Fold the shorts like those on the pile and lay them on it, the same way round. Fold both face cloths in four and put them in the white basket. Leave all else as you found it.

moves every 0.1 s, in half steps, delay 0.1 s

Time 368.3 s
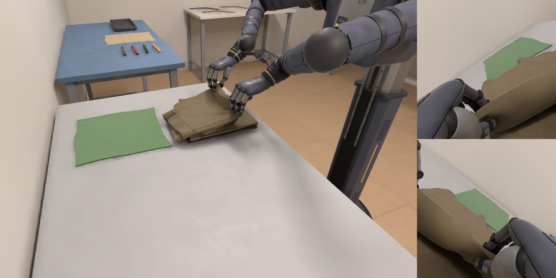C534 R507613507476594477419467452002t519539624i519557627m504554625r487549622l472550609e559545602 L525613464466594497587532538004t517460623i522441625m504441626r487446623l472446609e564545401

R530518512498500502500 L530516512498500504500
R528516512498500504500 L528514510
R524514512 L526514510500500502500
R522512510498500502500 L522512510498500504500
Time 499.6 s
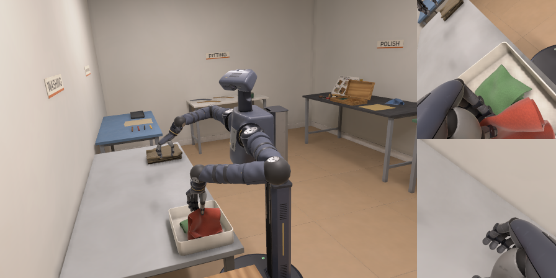C516 R423649692500600500401500486052t515513624i521580625m504580625r487580621l472583609e500600758 L480666545503599488528487405005t513470625i521449626m502450626r487452622l472451609e547600486

L492524533
L492524531498500500500
L492526531e464508500
L493526529
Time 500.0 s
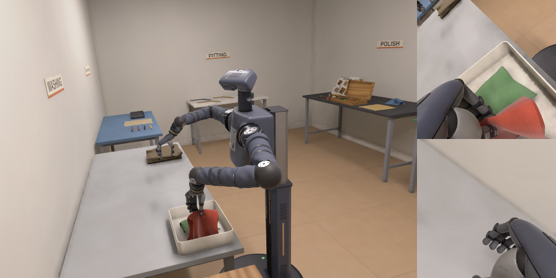C516 R423649692500600500401500486052t515513624i521580625m504580625r487580621l472583609e500600758 L478672552504599487528486405005t513470625i521450626m502450626r487452622l472451609e540603486

L491524527
L493526529502500500500
L491526529
L491526529502500502500
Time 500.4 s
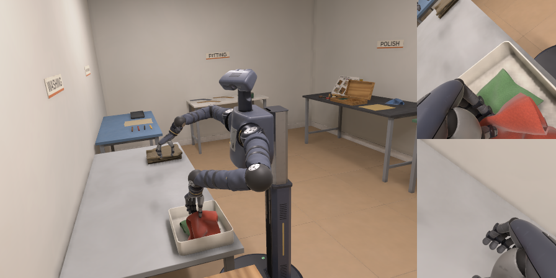C516 R423649692500600500401500486052t515513624i521580625m504580625r487580621l472583609e500600758 L476677558504599487528487405005t513470625i521450626m502450626r487452622l472451609e533606487

L493524529502500502500
L493524527502500502500
L491524527504500502500
L491522529
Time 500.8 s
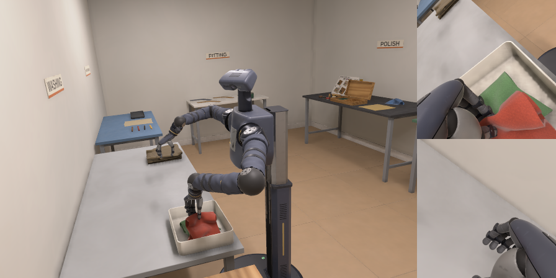C516 R423649692500600500401500486052t515513624i521580625m504580625r487580621l472583609e500600758 L474683564503599489528489405005t513470625i521449626m502450626r487452622l472451609e527610489

L491522529504500502500
L491522529
L493520527504500502500
L493520529506500501500
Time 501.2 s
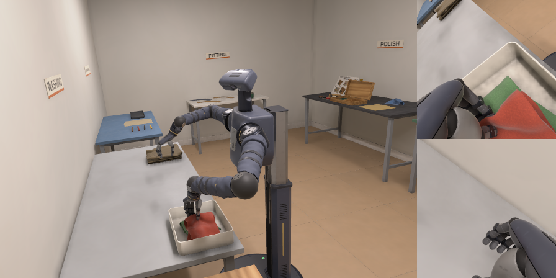C516 R423649692500600500401500486052t515513624i521580625m504580625r487580621l472583609e500600758 L472687571502600492528492404005t513470625i521449626m502450626r487452622l472451609e521614491

L493518527506498501500
L493516525
L495516523502500502500
L494514521
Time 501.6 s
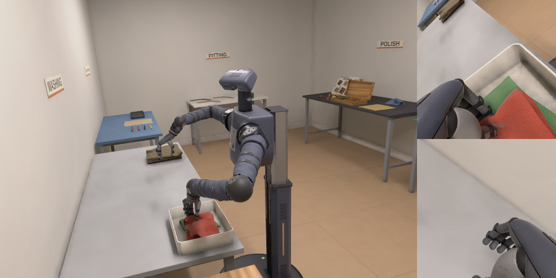C516 R423649692500600500401500486052t515513624i521580625m504580625r487580621l472583609e500600758 L471691576501600495528495404005t513469625i521449626m501450626r487452622l472451609e517617493

L494512519
L494510519e479506510
L496510517
L496510515
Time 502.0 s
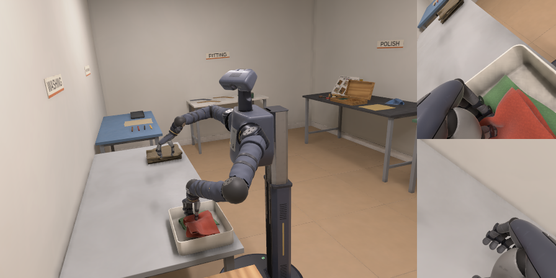C516 R423649692500600500401500486052t515513624i521580625m504580625r487580621l472583609e500600758 L469693580501600495528495404005t513470625i521449626m501450626r487452622l472451609e513619495

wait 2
L500504500
hold
Lt505463485i498520491l500499500
Lt504474491i499510496m502504497r500494500l498494501
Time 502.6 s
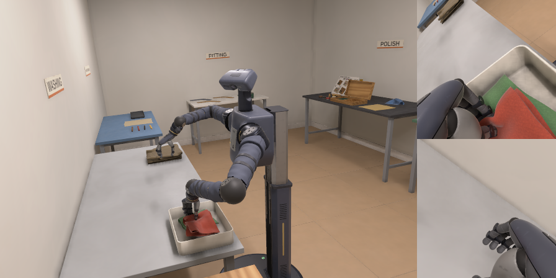C516 R424649692500600500401500486052t515513624i521580625m504580625r487580621l472583609e500600758 L469693581501600495528495404005t513469625i521449626m501450626r487452622l472451609e512620496

Lt502497498i500491500m502487499r499484501l498483501
Lt502511499i500480500m501476500r499475500l499476501
Lt502514499i500477499m501482499r500483499l502478499
Lt502515500i500481498m502486499r502492499
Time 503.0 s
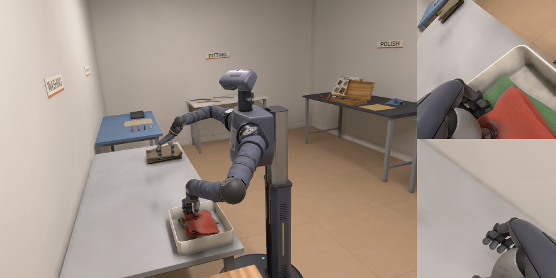C516 R423649692500600500401500486052t515513624i521580625m504580625r487580621l472583609e500600758 L469694582501600495528495404030t514475624i521431626m503430626r486430622l471428611e512620496

Lt501512500i500492499m501494499r501494499l502494499
Lt501510500i500499500
Lm500499500
hold
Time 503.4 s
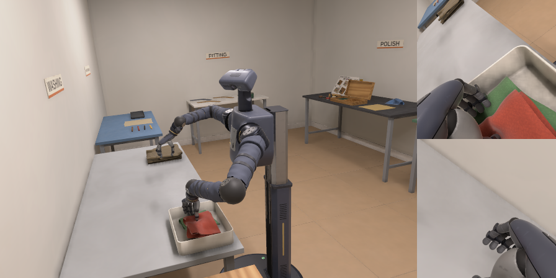C516 R423649692500600500401500486052t515513624i521580625m504580625r487580621l472583609e500600758 L469694582501600495528495404046t515485624i521424625m504424625r487424621l473422610e512620496

hold
Lt500502500
Lt500501501
hold
Lt500500501
hold
Lt500499500
hold
hold
Lt500499500
hold
Lt500498500
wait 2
L500492500
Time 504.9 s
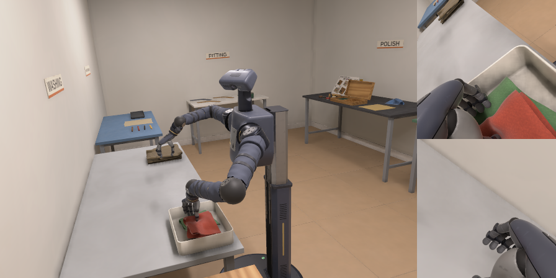C516 R423649692500600500401500486052t515513624i521580625m504580625r487580621l472583609e500600758 L469694582501600495528495404044t515483624i521424625m504424625r487424621l473422610e512620496

L500482502t500498500
L500478502
L500476502t500498501
L500472500
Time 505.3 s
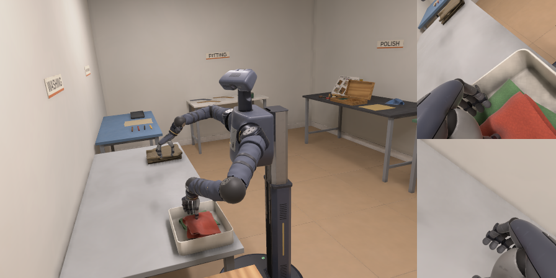C516 R423649692500600500401500486052t515513624i521580625m504580625r487580621l472583609e500600758 L469690582501600495528495404043t515482624i521424625m504424625r487424621l473422610e512618495

L498470500
L498470500t500501499
L500470500t500501499
L500466496
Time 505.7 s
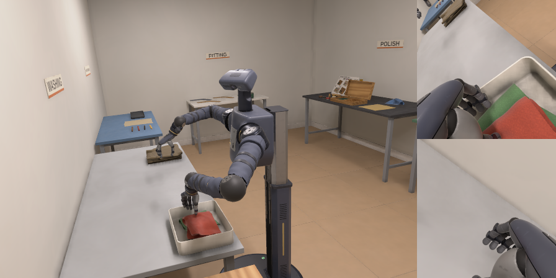C516 R423649692500600500401500486052t515513624i521580625m504580625r487580621l472583609e500600758 L469684582501600495528495404043t515482625i521424625m504424625r487424621l473422610e513616494

L499464494
L499462488
L498460484502498500500
L497458478502496500500
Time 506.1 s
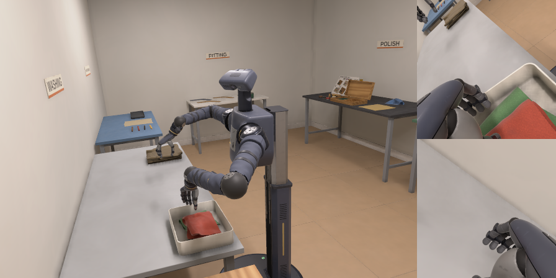C516 R423649692500600500401500486052t515513624i521580625m504580625r487580621l472583609e500600758 L468676580501600495528495404043t515482624i521424625m504424625r487424621l473422610e515612492

L497458476
L497458474500498500500
L497460474502496500500
L495462476502496500500
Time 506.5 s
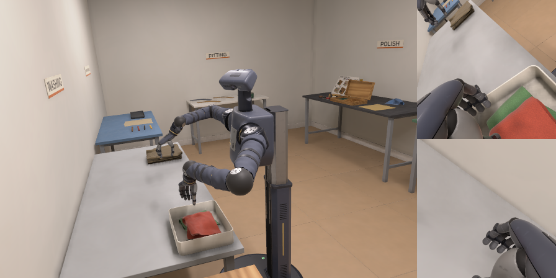C516 R423649692500600500401500486052t515513624i521580625m504580625r487580621l472583609e500600758 L468666575501600496531496405043t515482624i521424625m504424625r487424621l473422610e521608490

L497466474500496500500
L495466472500494500500
L497466470502494500500
L496466468502494500500
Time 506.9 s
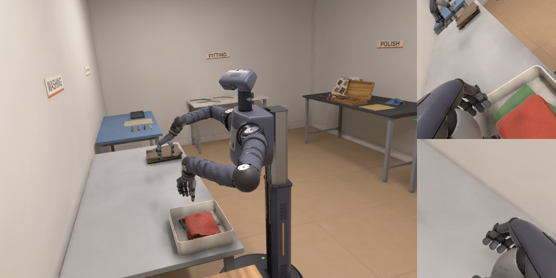C516 R423649692500600500401500486052t515513624i521580625m504580625r487580621l472583609e500600758 L467659569501600498534497406043t515482624i521424625m504424625r487424621l473422610e526604488

L496468468502492500500
L494470466502492500500
L494470464502492502500
L494470462502490502500
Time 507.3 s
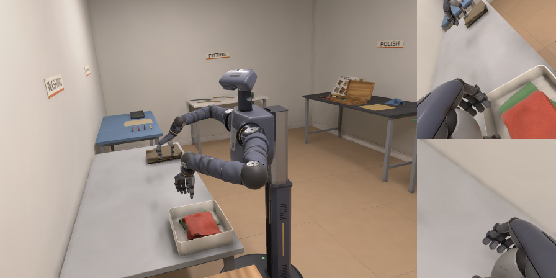C516 R423649692500600500401500486052t515513624i521580625m504580625r487580621l472583609e500600758 L466652562500600499539499408043t515482624i521424625m504424625r487424621l473422610e533602487

L496472464500490500500
L497484476500494500500
hold
hold
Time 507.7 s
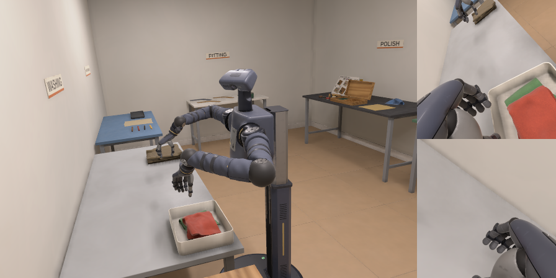C516 R424649692500600500401500486052t515513624i521580625m504580625r487580621l472583609e500600758 L465647556499600500545500410043t515482624i521424625m504424625r487424621l473422610e537600486

hold
hold
Rt500496500i500504500m500504500r500505500l500504500 L511492491500496500500t500505500i500496500m500496500r500495500l500495500
Rt500487500i500512500m500513500r500513500l500509499 L520482480500492500500t500513500i500487500m500487500r500487500l500487499
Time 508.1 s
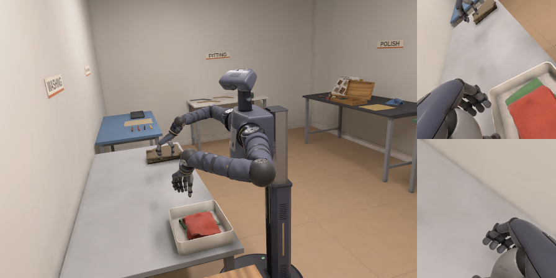C516 R423649692500600500401500486052t515513624i521580625m504580625r487581621l472583609e500600758 L465647556500600500545500411043t515482624i521424625m504424625r487424621l473422610e538600486

Rt500480500i500520500m500520500r500520500l500515496 L526480477500492500500t500520500i500481500m500481500r500484500l500482496
Rt501483500i500518499m500521500r500521500l500514495 L526482477500492500500t500523499i500476499m500478500r500476500l500482494
Rt500486499l500511495 L526482477500490500500t500518499i500483499m500482500l499487494
Ri500506499l500507496 L526482477500490498500
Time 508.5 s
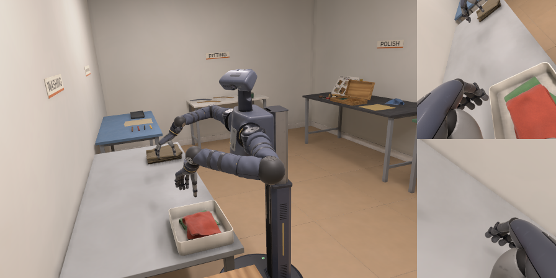C516 R423649692500600500401500486094t515493624i521601625m504603625r487604622l472599605e500600758 L470643551499600500551500414091t515506624i521399625m504401625r487400622l472401605e548598486

L526484479500490498500i500498499r500496500
L526486479500492500500
L526488479500492500500
L528488479500490500500
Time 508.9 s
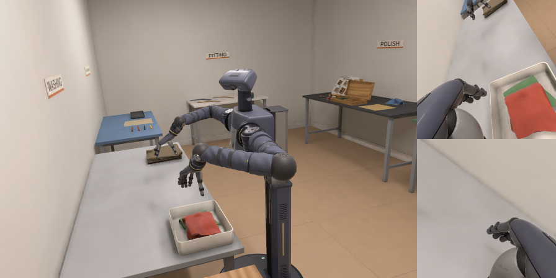C516 R423649692500600500401500486096t515488623i521606624m504606625r487607622l473603603e500600758 L476640546499600500556500417096t515512623i521398625m504394625r487393622l472396602e558596488

L528488479500490500500e547500509
L528490479500492500500
L528490481500492498500
L530490480500490498500
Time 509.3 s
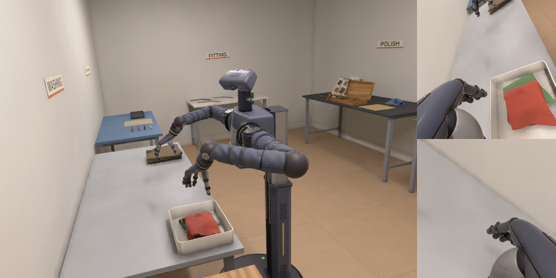C516 R423649692500600500401500486096t515488623i521606624m504606625r487607622l473603603e500600758 L482637542499600500562500422096t515512623i521398626m504394625r487393622l472396602e568595490

L530492480500490500500
L532492480500492500500
L532492482500492500500
L530494482500492500500
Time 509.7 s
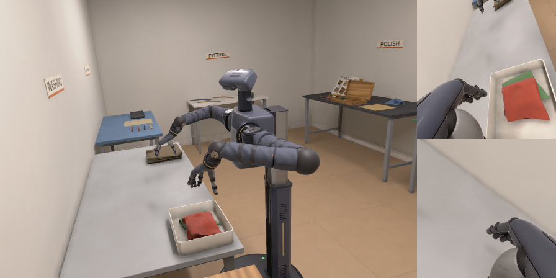C516 R423649692500600500401500486096t515488623i521606624m504606625r487607622l473603603e500600758 L489635537500600500567500426096t515512623i521398626m504394625r487393622l472396602e579595494

L519498488500494500500
hold
hold
L498500500
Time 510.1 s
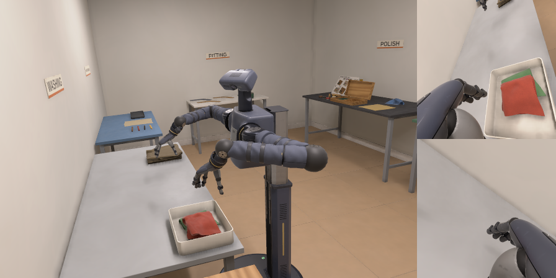C516 R424649692500600500401500486096t515488623i521606624m504606625r487607622l473603603e500600758 L492635536499600500570501429096t515512623i521398626m504394625r487393622l472396602e583594496

hold
hold
hold
hold
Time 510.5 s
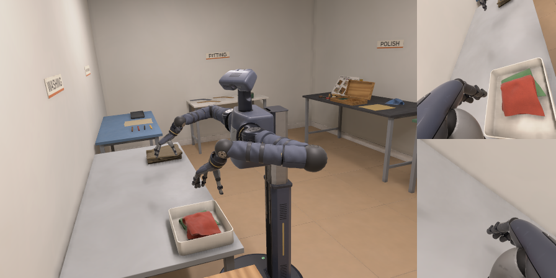C516 R423649692500600500401500486096t515488623i521606624m504606625r487607622l473603603e500600758 L492635536499600500570500429096t515512623i521398626m504394625r487393622l472396602e583594496

hold
hold
hold
hold
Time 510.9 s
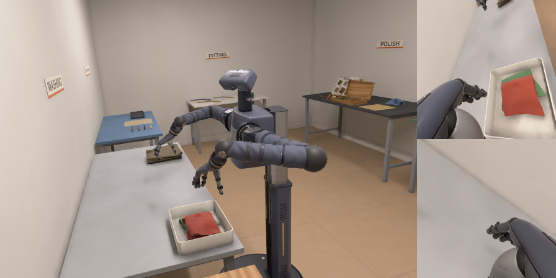C516 R423649692500600500401500486096t515488623i521606624m504606625r487607622l473603603e500600758 L492635535499600500570500429096t515512623i521398626m504394625r487393622l472396602e583594496

hold
hold
hold
hold
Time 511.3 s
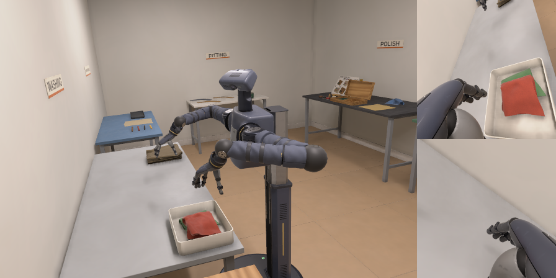C516 R423649692500600500401500486096t515488623i521606624m504606625r487607622l473603603e500600758 L492635536499600500570500429096t515512623i521398626m504394625r487393622l472396602e583594496

done
